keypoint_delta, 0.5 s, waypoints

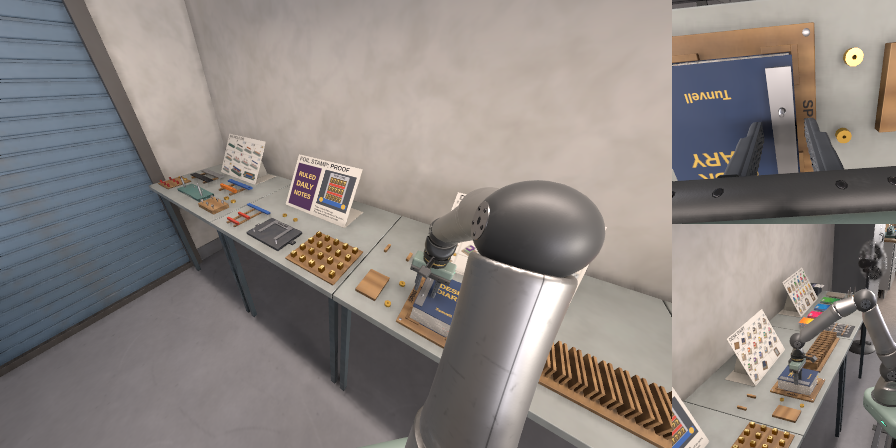R 281 565 468, -1 100 -1, -81 0 58, 40. Base. Head -9 34. Camera 654, 0 56 83, 100 0 0

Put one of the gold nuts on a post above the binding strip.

R490462525504501516498501486 B500500500
